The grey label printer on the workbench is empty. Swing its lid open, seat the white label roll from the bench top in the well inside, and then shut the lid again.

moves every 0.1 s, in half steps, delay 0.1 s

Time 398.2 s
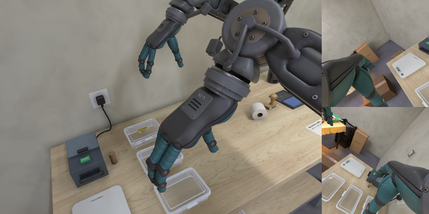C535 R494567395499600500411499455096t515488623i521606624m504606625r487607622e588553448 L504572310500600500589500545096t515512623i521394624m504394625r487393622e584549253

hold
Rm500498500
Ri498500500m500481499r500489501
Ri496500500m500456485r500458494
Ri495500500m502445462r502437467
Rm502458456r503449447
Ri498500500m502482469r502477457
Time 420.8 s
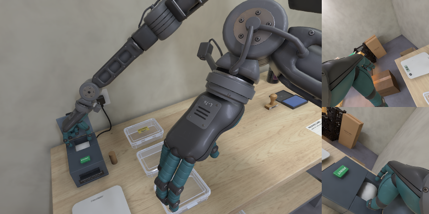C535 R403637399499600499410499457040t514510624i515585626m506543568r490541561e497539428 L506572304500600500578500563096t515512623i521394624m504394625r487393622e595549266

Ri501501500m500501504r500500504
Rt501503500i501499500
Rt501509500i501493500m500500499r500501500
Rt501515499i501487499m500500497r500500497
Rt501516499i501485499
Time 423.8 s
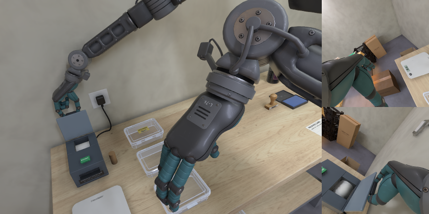C535 R396614416500600500410500456022t515521625i515572625m506544574r490541565e496526442 L506572304500600500578500563096t515512623i521394624m504394625r487393622e595549266

Rt501514497i502486497m500500497r500500497
Rt501515497i502485497
R503498493t501515497i502485497m500500497r500500497
R510494479m500500497r500500497
R521494460m500500497
R531498441m500500497r500500497
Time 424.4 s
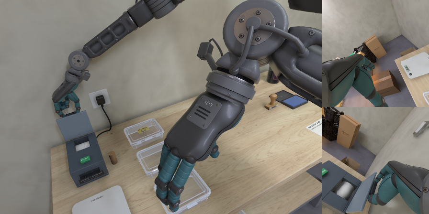C535 R397613412500600500410500456021t515522625i516571625m506544569r490541561e496525444 L506572304500600500578500563096t515512623i521394624m504394625r487393622e595549266

R534506429e498484508
R535518426m500500497r500501497
R534530432
R533542435m500500497r500501498
R529552442
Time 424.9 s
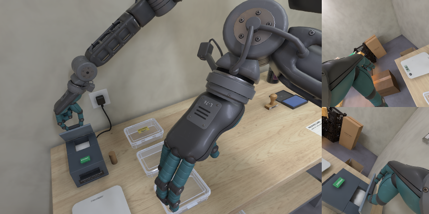C535 R406619395500600500410500456021t515522625i516571626m506544565r490542557e496525443 L506572304500600500578500563096t515512623i521394624m504394625r487393622e595549266

R524562450t501516496m500501498r500501499
R519560463
R514554474
R508544483
R507536488
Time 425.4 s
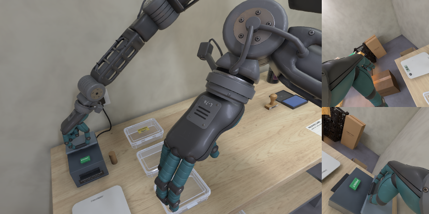C535 R410633387500600500410500456021t515522624i515572626m506545563r490543556e496534435 L506572304500600500578500563096t515512623i521394624m504394625r487393622e595549266

R503524493t501507499i501492499
R502512496t501500500i500499500
R501506497t500498500i500502500
R503506498t500497500i500505500
Rt500495500i500508500m500499503r500499502
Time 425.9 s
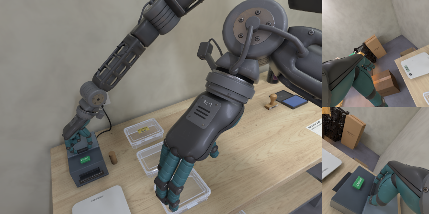C535 R410635386500600500410500456026t515518625i515572625m506545563r490543556e497536432 L506572304500600500578500563096t515512623i521394624m504394625r487393622e595549266

Rt501495500i500509500m500499506r500499505
Rt500497500i500509500r500498506
Ri500508500m500500506r500498506
Rt500501500i500507501m500500505r500499505
Rm500500504
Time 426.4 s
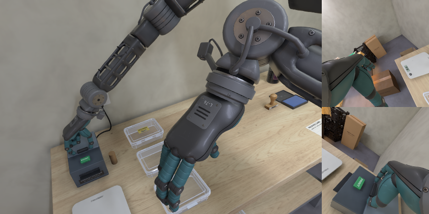C535 R410635386500600500410500456032t515515625i516579625m506544572r490540565e497536433 L506572304500600500578500563096t515512623i521394624m504394625r487393622e595549266

Rm500500503
Ri499504500r500500501
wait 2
R502488503t500488500i499517499
R502468503t500482500i500525498
R501434504i500517499
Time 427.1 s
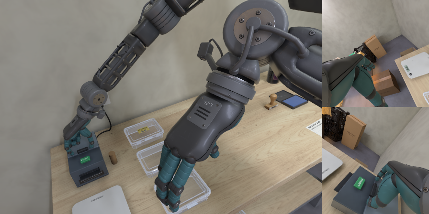C535 R411633386500600500410500456049t515506625i514595625m506544574r490540566e497535435 L506572304500600500578500563096t515512623i521394624m504394625r487393622e595549266

R504412507i501502500
R522402514i500495501
R544406523i500495501
R560418529
R564432532
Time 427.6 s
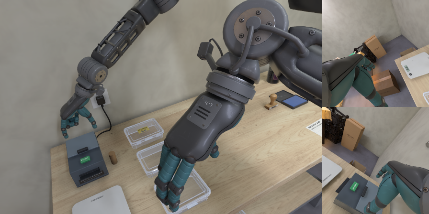C535 R418611390500600500410500456058t515497625i515596625m506544574r490540566e499518452 L506572304500600500578500563096t515512623i521394624m504394625r487393622e595549266

R553450525
R535466517
R517484508
hold
hold
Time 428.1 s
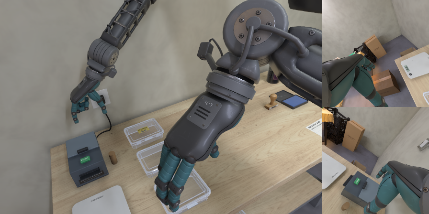C535 R426603394500600500410500456058t515497625i515596625m506544574r490540566e501507459 L506572304500600500578500563096t515512623i521394624m504394625r487393622e595549266

R500500500
hold
hold
hold
hold
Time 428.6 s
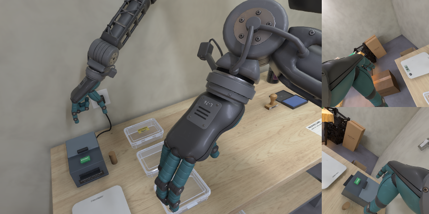C535 R426603394500600500410500456058t515497625i515596625m506544574r490540566e501507459 L506572304500600500578500563096t515512623i521394624m504394625r487393622e595549266

hold
hold
hold
hold
hold
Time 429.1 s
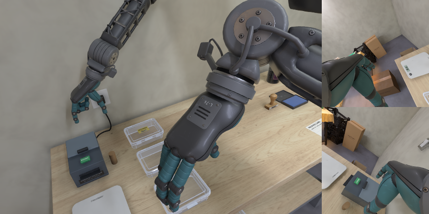C535 R426603394500600500410500456058t515497625i515596625m506544574r490540566e501507459 L506572304500600500578500563096t515512623i521394624m504394625r487393622e595549266

done
